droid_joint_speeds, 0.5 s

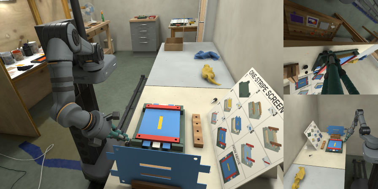R joints 56 20 55 101 21 64 -6, 359 -364 32, 41 46 -78, -84 52 -14, 5. Torso joints 771. Base. Camera 583 -860 572, -22 83 -52, 97 22 -7

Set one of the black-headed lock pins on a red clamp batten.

[0.03, -0.04, 0.10, -0.16, -0.02, 0.05, 0.02, 0.95, 0.000, 0.000, 0.000, 0.000]
